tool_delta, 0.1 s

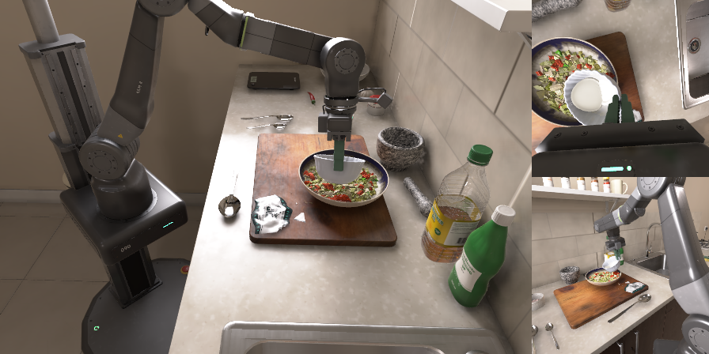R 161 473 661, 5 97 -22, -22 -20 -95, 3. Camera 1556, 0 61 79, 100 0 0

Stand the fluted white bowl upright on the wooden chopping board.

R473460496520500513497
